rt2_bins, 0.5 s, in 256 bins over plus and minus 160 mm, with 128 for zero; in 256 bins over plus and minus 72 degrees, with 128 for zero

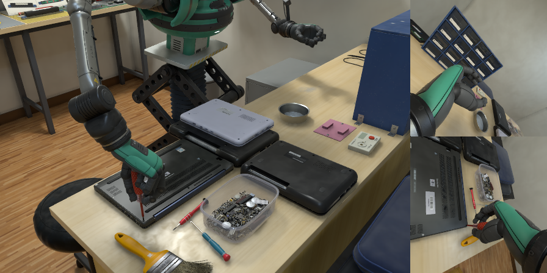R 323 -670 88, -8 -22 -97, 77 61 -20, 10, tips 16 33 124, 24 58 125, 6 56 124, -10 44 56, -22 42 51. L 363 212 207, 37 -93 -2, -93 -36 -3, 42, tips 15 -18 124, 23 -75 126, 6 -75 125, -10 -40 66, -21 -39 60. Base. Camera 765 -1092 584, -47 72 -51, 84 54 -2

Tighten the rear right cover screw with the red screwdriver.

0 128 126 128 129 129 51 253 128 128 128 128 128 128 128 128 128 128 128 128 128 128 128 128 128 128 128 128 128 143 128 128 128 128 128 128 128 128 128 128 128 128 128 128 128 128 128 128
